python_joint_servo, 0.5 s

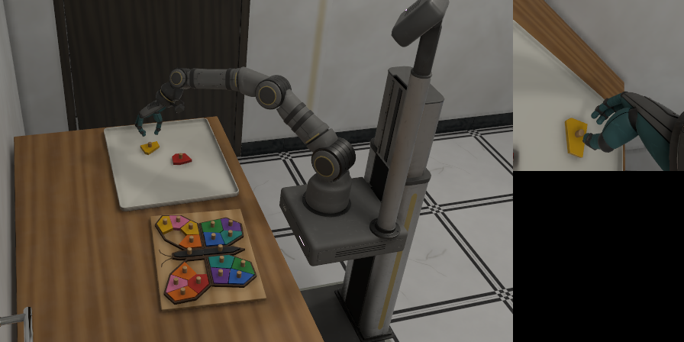R joints 53 51 15 55 13 46 -44, 533 -389 873, -1 0 -100, 99 -17 -1, 26, tips 13 20 104, 20 59 105, 5 59 105. Torso joints 445. Base. Camera 803 1427 2053, -27 -76 -59, -95 29 6
arm.servo_j([0.932, 0.885, 0.256, 0.955, 0.235, 0.807, -0.768])
arm.gripper.move(0.026)
arm.move_thumb(0.013, 0.020, 0.104)
arm.move_index(0.020, 0.059, 0.105)
arm.move_middle(0.005, 0.059, 0.105)
torso.move(0.445)
base.move(0.000, 0.000, 0.000)

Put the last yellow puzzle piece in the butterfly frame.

arm.servo_j([0.952, 0.936, 0.278, 0.952, 0.249, 0.773, -0.823])
arm.gripper.move(0.027)
arm.move_thumb(0.013, 0.019, 0.104)
